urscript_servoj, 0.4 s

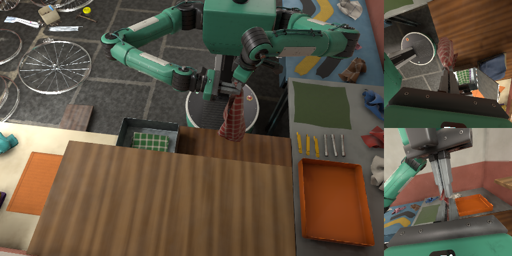R joints 101 44 -87 107 -18 27 -61, 558 13 466, 4 99 -10, 100 -4 -1, 6. L joints 123 17 -88 77 122 -104 130, 560 18 499, -3 -7 -100, 90 -43 0, 2. Torso joints 578. Base. Camera 1161 -70 1277, -46 -7 -88, -13 99 -1
servoj([1.7643, 0.7681, -1.5244, 1.8668, -0.3115, 0.4763, -1.0622]) # right
rq_move(241) # right
servoj([2.1456, 0.2886, -1.5409, 1.3368, 2.1333, -1.8158, 2.2767]) # left
rq_move(251) # left
set_torso([0.578])
set_base([0.000, 0.000, 0.0000])

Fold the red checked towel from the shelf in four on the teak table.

rq_move(237) # right
servoj([2.1456, 0.2883, -1.5405, 1.3363, 2.1333, -1.8162, 2.2752]) # left
rq_move(255) # left
set_base([0.000, 0.000, 0.0002])
